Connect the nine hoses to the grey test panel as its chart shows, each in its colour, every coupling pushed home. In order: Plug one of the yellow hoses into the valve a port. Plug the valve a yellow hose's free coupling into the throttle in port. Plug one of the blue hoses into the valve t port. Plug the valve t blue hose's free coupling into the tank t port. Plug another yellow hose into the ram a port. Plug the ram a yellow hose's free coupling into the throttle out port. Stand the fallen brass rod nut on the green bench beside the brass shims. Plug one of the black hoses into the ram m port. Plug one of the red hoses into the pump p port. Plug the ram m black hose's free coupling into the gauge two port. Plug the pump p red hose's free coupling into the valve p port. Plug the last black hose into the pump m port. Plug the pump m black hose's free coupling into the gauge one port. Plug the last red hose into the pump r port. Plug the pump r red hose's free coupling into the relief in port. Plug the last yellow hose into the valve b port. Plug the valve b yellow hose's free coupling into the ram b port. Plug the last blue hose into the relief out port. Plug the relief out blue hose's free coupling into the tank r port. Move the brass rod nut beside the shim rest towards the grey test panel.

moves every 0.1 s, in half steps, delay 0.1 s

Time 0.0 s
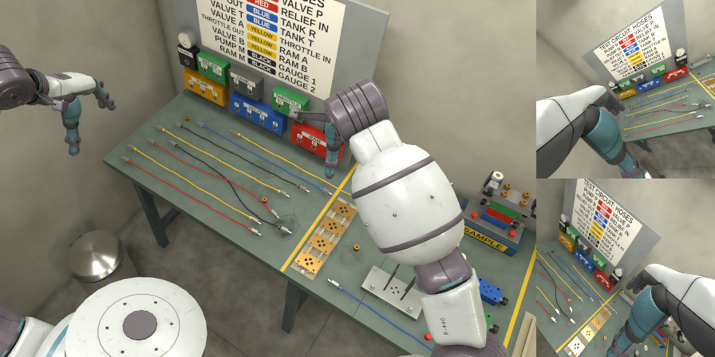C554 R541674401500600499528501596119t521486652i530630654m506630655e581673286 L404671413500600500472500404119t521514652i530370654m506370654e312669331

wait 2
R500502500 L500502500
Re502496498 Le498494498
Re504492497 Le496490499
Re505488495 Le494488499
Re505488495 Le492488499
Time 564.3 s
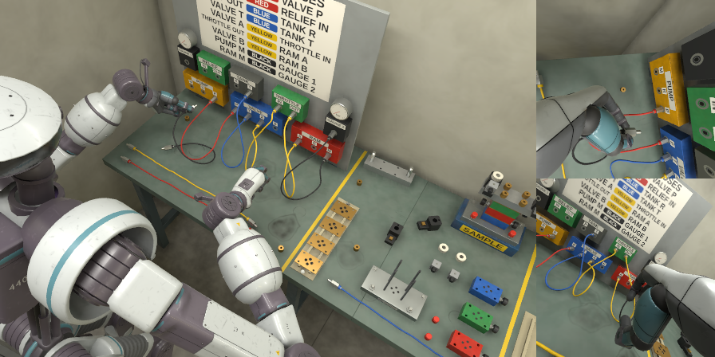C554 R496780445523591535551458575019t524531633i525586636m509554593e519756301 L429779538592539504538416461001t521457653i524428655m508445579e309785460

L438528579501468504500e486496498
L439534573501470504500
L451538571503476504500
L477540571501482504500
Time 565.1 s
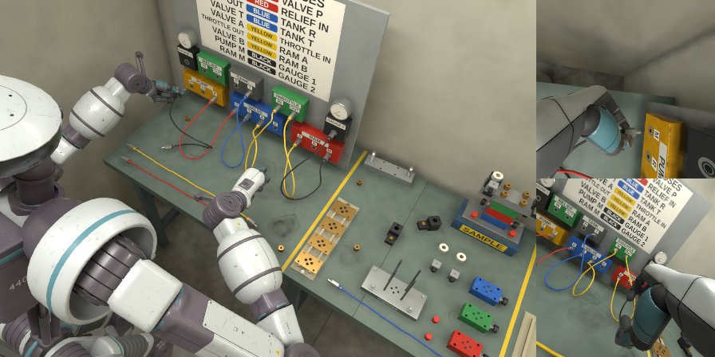C554 R496780445523591535551458575019t524531633i525586636m509554593e519756301 L416791571585543531551418474001t521457653i524428655m508445579e312783464

L512504512
L504500501
hold
hold
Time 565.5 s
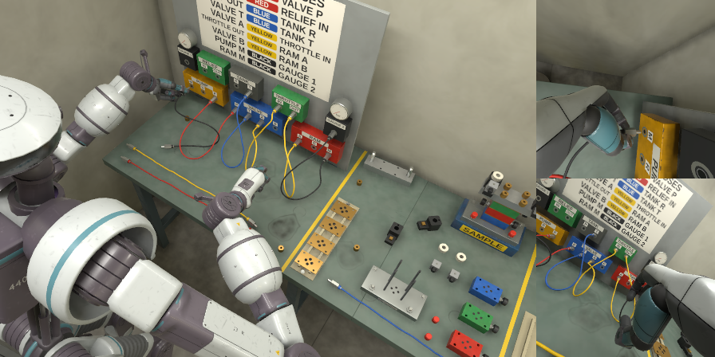C554 R496780445523591535551458575019t524531633i525586636m509554593e519756301 L418792573585543531551418474001t521457653i524428655m508445579e316782467

hold
hold
L503500504498502502500
L506500509494504503500
L506500511494504503500
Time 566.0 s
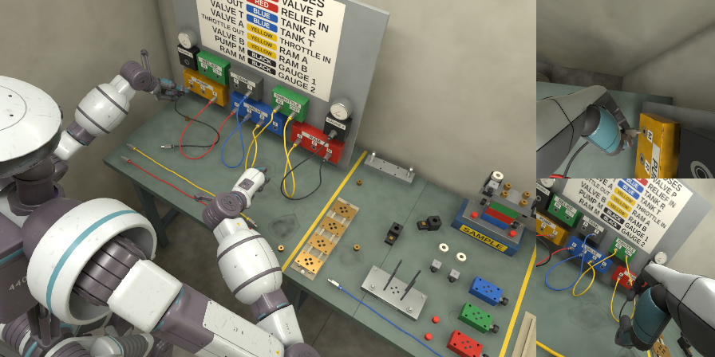C554 R496780445523591535551458575019t524531633i525586636m509554593e519756301 L419792574585544530552418474001t521457653i524428655m508445579e316782467

L508502511496502503500
L506502509
L506498509498500502500
L506498509
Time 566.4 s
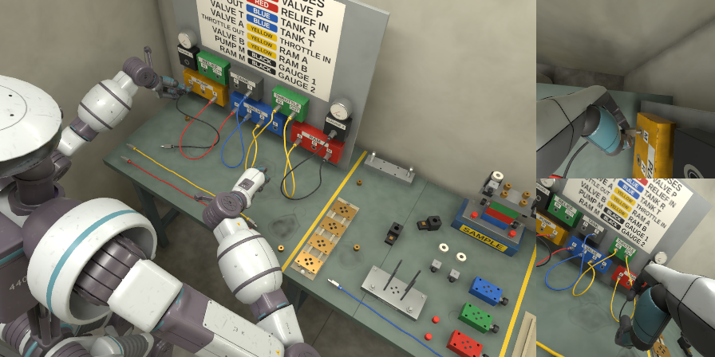C554 R496780445523591535551458575019t524531633i525586636m509554593e519756301 L420792576584546527552418475001t521457653i524428655m508445579e319780470

L508498509500500500500
L508500509
L508500511t506478492i504522492m500499499
L500500500500500500500
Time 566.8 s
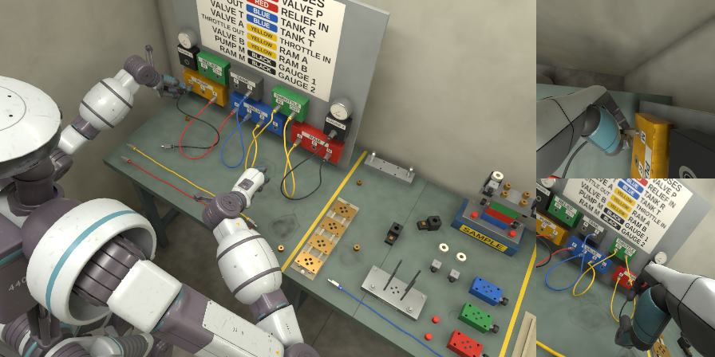C554 R495780445523591535551458575019t524531633i525586636m509554593e519756301 L421792577584547527553419476000t519457653i524427655m508445579e320779471

hold
hold
hold
hold
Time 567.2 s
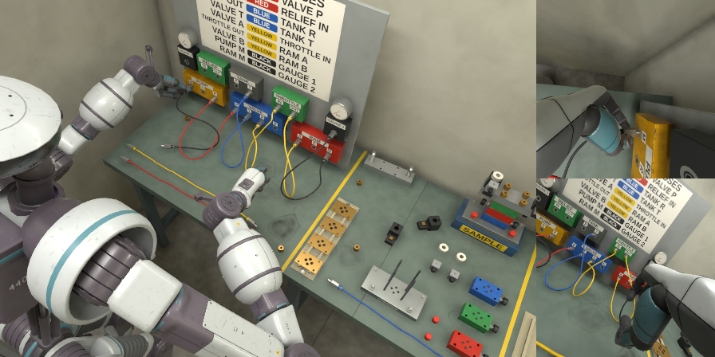C554 R496780445523591535551458575019t524531633i525586636m509554593e519756301 L420792577584547527553419476001t521456652i525427655m508444578e320780471

hold
L504498501
L505498503502500500500t507473490i505529488
L505498503508500509500t507472489i505530487
L507498503513500518500t507471489
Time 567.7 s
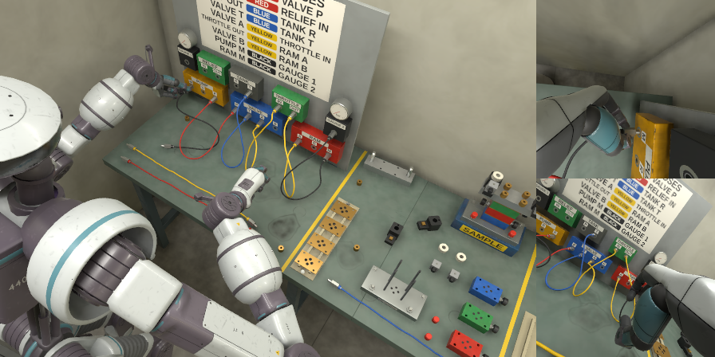C554 R496780445523591535551458575019t524531633i525586636m509554593e519756301 L421792577584547527553419475001t520456652i524427655m508444578e320780471

L507496503513500518500t507471488
L507498503510500515500
L505500505500500500500
L503500506490500485500
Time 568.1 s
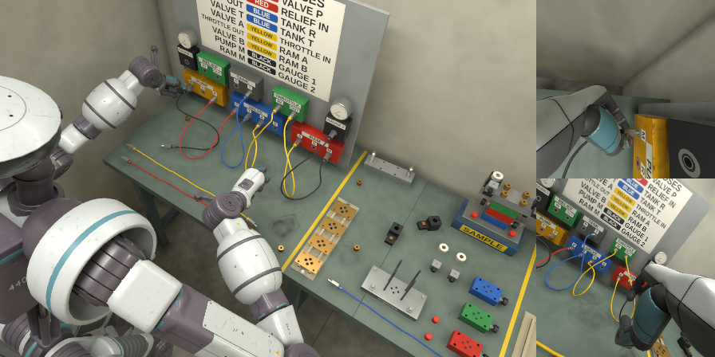C554 R496780445523591535551458575019t524531633i525586636m509554593e519756301 L421792577578554531562428469000t520456652i524427655m509444578e321778473

L503502508484500474500
L505504507481500471500
L505502507484500474500e503506493
L505500507489500483500
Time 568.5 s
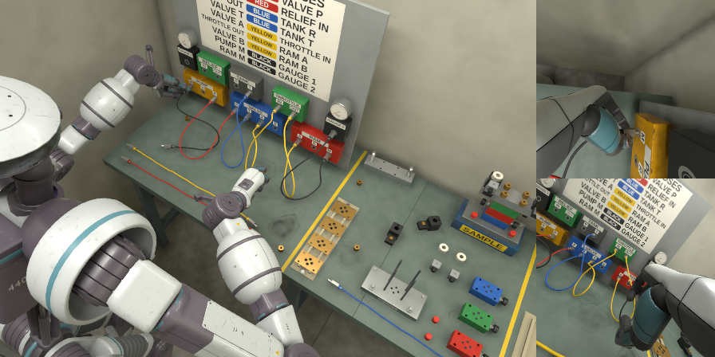C554 R495780445523591535551458575019t524531633i525586636m509554593e519756301 L421792577585545526551417477000t520456652i524427655m509444578e321780471

L505498505502500502500
L507496503513500518500
L507496503513500516500
hold
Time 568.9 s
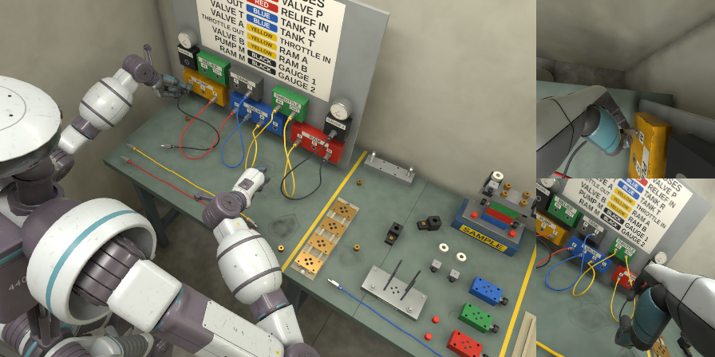C554 R495780445523591535551458575019t524531633i525586636m509554593e519756301 L421792578586545526550417478000t520456652i524427655m509444578e321780471

hold
L505498503
L500500500500500500500
hold
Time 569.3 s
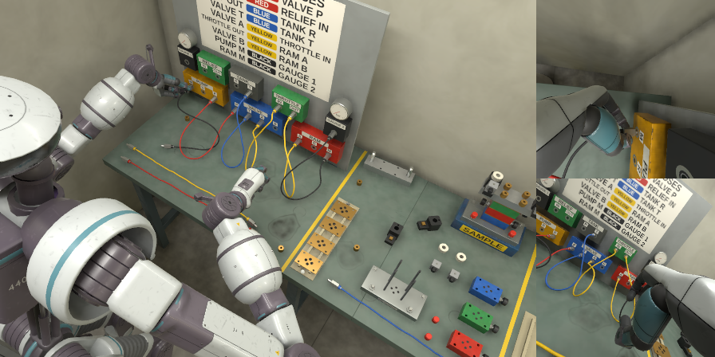C554 R495780445523591535551458575019t524531633i525586636m509554593e519756301 L421792578584546527553419476000t521456652i524427655m509444578e321779472

hold
hold
L500500500
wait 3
Lt507473489i505529487
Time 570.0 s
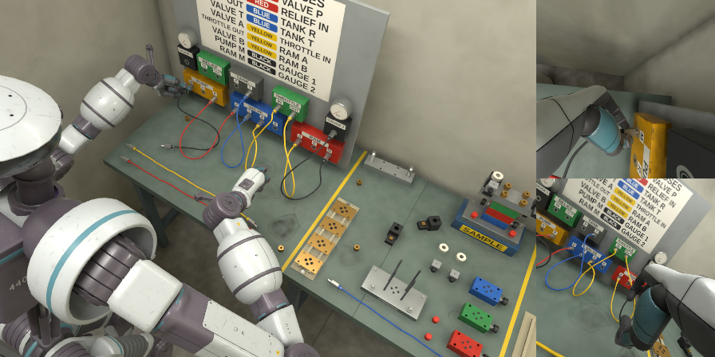C554 R496780445523591535551458575019t524531633i525586636m509554593e519756301 L421792578584546527553419476000t521456652i524427655m509444578e321779471

L502500502t503487496i502514495
L505498503502500500500t499500500i499500500
Lt499501500i498500500
L503500504500500500500i499500500
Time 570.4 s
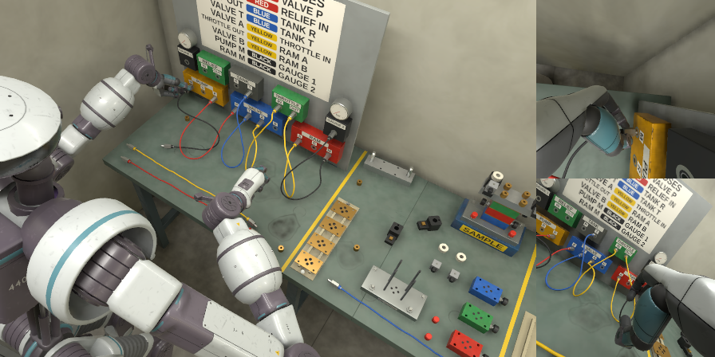C554 R495780445523591535551458575019t524531633i525586636m509554593e519756301 L421792578584546527553419475003t520457653i524425655m509444578e321779471

Lt501501500i500500499
L498498500t501501500i500499499
L482490491t501505500i499495499m500500502
L467484483502498498500t501510500i499491499m500501506
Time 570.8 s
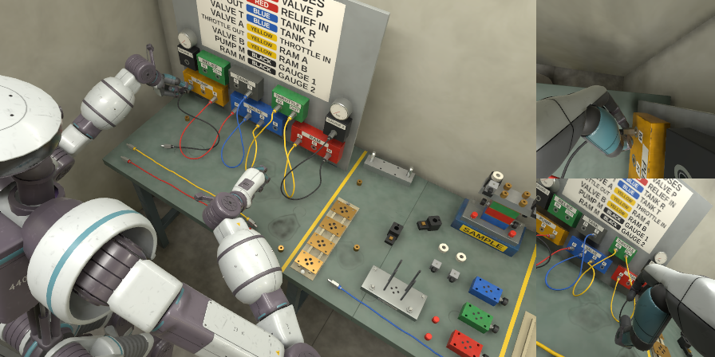C554 R496780445523591535551458575019t524531633i525586636m509554593e519756301 L421791578584546527553419475005t521459653i524424655m509444578e322779472

L465482481507492495500t501507500i499492500m500503507
L473488482511486492500i499496500m500501505
L484492486515482492500i500500501m500502506
L492496487517482491500
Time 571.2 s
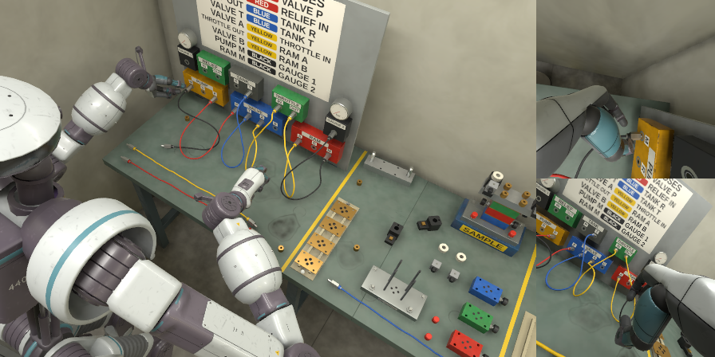C554 R495780445523591535551458575019t524531633i525586636m509554593e519756301 L415788575584542534552418475016t522467653i523415654m509446585e315782466

L492496487517480489500m500501504
L492496487517480489500m500500503e495528454
L492496487517480489500m500499502e501530453
L494494487517480489500m500499502e523540442
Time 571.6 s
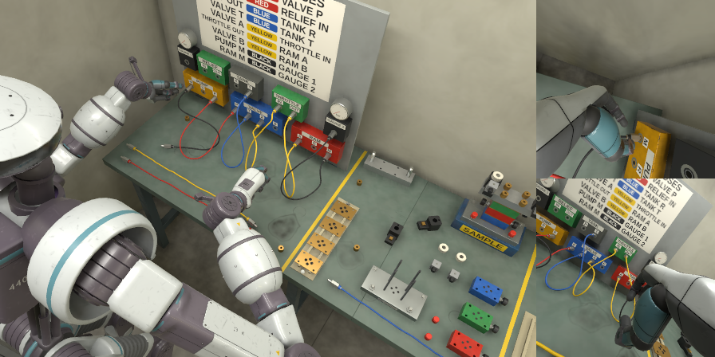C554 R496780445523591535551458575019t524531633i525586636m509554593e519756301 L413787573580532550550418472015t522467653i523416655m509447590e314788457

L494496487517480489500m500499502e547548426
L494494489517480489500m500499502e560548421
L494498491513482492500m500499501e556538432
L495502493509486494500e544526448
